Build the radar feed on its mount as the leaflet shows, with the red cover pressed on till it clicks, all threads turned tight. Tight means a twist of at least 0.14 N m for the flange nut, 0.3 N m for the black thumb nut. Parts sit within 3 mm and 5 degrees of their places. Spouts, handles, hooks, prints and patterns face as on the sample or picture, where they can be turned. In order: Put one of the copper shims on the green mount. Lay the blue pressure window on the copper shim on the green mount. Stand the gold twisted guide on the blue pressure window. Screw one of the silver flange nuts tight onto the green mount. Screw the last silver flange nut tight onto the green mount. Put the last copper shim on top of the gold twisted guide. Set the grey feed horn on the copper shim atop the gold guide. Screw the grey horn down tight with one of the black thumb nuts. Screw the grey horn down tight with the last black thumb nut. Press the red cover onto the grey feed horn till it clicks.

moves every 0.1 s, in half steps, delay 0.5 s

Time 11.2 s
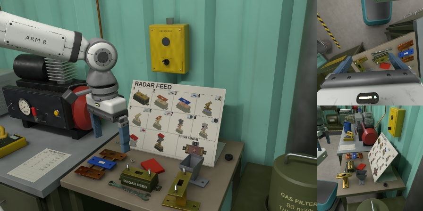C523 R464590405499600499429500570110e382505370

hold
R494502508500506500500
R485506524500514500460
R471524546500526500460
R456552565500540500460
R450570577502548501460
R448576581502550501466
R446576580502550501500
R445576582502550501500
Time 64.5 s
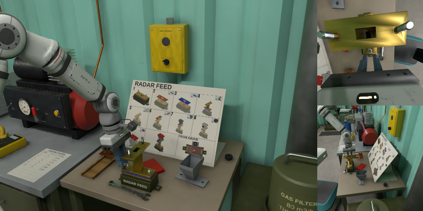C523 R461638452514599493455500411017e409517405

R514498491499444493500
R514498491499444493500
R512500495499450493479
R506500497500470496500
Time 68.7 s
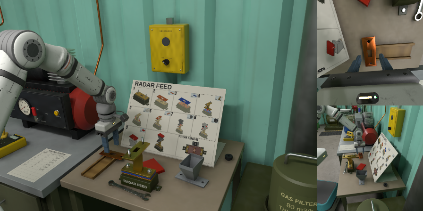C523 R445644490500600499455499411054e409528425

R501536498
R500530500500500500478
R500516500
hold
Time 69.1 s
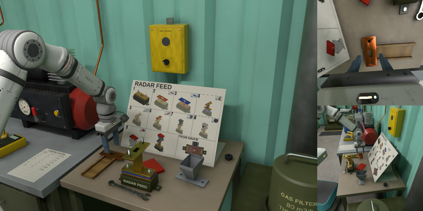C523 R444644490500600500454500411054e409528425

hold
hold
hold
R501494498
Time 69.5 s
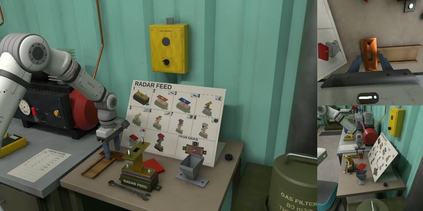C523 R445651490500600500454500411054e411531428

R502470496500504500500
R506442489500510500500
R518418475500526500500
R531410460500544500500
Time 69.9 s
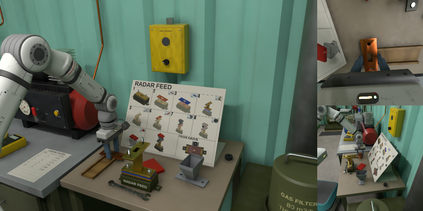C523 R445652490500600500454500411043e411532428

R543418446499558502500
R549432438499566502500
R553438435500570500500
R553440435500570500500
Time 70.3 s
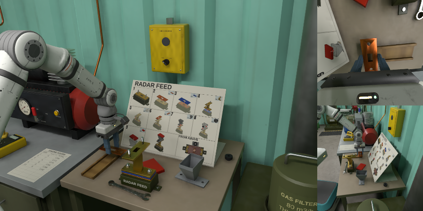C523 R446644488500600500449500414043e410529425

R551440434500570500500
R550440436497570501500
R550438436497570501500
R552442437500570500500
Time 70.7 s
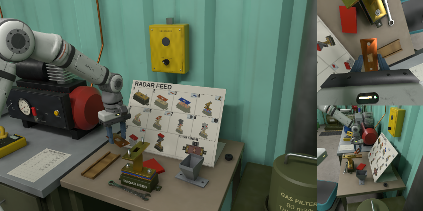C523 R455627477500600500417500444043e409521413

R549452438500568500500
R544468444500560500500
R530500464500540500500
R516526483500520500500
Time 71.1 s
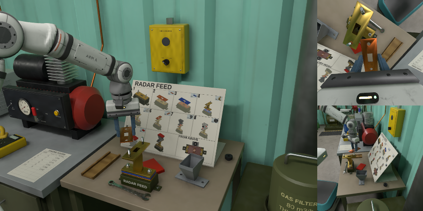C523 R466614463500600500400500493043e409516402

R505524496498508499500
hold
R498500499
hold
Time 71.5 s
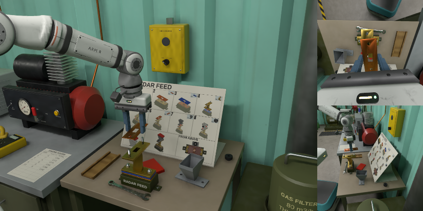C523 R476606450500600501408500539043e409513395

hold
hold
R491508486
R486518475
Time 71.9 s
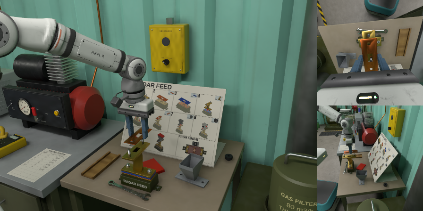C523 R477609449500600500410500544043e411514395

R489520478502498501500
R494518490
R499520497
R501520498
R500526500
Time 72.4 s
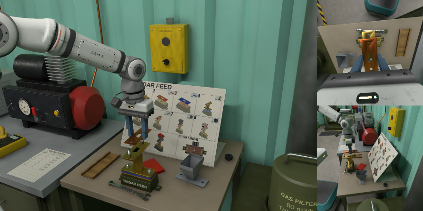C523 R476610448500600500410500544043e410514394

R500530500
R500520500
hold
hold
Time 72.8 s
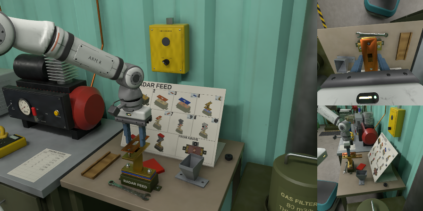C523 R475615445500600501410500543043e410513393

R500502500500500500511
hold
hold
hold
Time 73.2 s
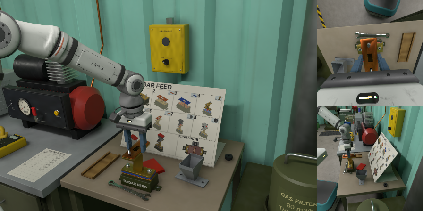C523 R475620445500600500410500543043e412514395

hold
hold
R503484499
R507460499500502500500
R527448501500504500500
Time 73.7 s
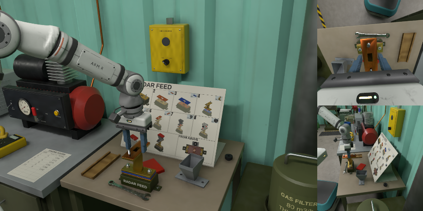C523 R475620445500600500410500543054e412514395

R557456503500506500500
R588480506499508502514
R608506506499510502500
R617522506500510500500
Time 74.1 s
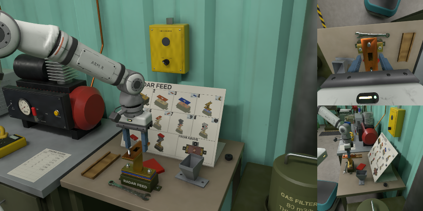C523 R475618445500600500410500543054e412514395

R621526508501510498500
R613534506501510498500
R599548505499510497500
R572556505499508497500
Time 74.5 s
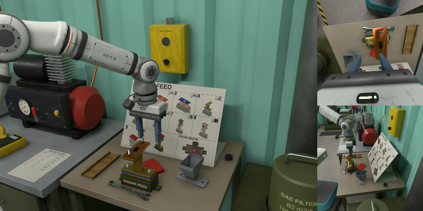C523 R489611446499600500412499548056e416516396

R539556503
R515542501
R503520499500500500500
hold
